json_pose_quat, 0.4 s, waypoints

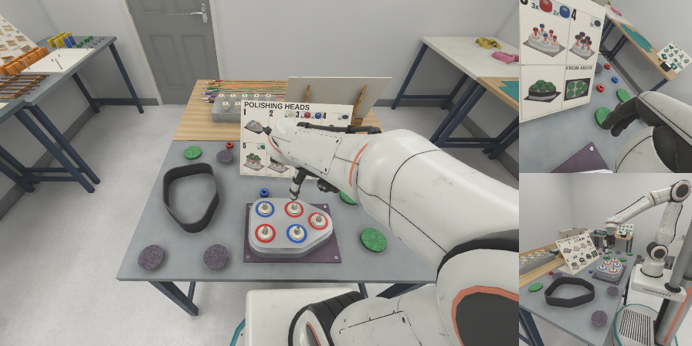R 455 -28 142, -2 1 -100, 42 -91 -1, 112, tips 22 1 177, 34 135 179, 9 134 178, -14 57 94, -30 56 85. Base. Camera 19 155 713, 66 -2 -75, -3 -100 0
{"arm": {"position": [0.455, -0.028, 0.142], "rotation": [0.006, -0.977, -0.213, 0.007], "gripper": 0.112, "thumb": [0.022, 0.001, 0.177], "index": [0.034, 0.135, 0.179], "middle": [0.009, 0.134, 0.178], "ring": [-0.014, 0.057, 0.094], "little": [-0.030, 0.056, 0.085]}, "base": [0.000, 0.000, 0.000]}

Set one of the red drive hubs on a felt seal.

{"arm": {"position": [0.511, -0.110, 0.142], "rotation": [0.002, -0.952, -0.308, 0.000], "gripper": 0.078, "thumb": [0.021, 0.018, 0.177], "index": [0.034, 0.117, 0.178], "middle": [0.009, 0.114, 0.178], "ring": [-0.014, 0.057, 0.093], "little": [-0.031, 0.056, 0.084]}, "base": [-0.001, 0.001, 0.000]}
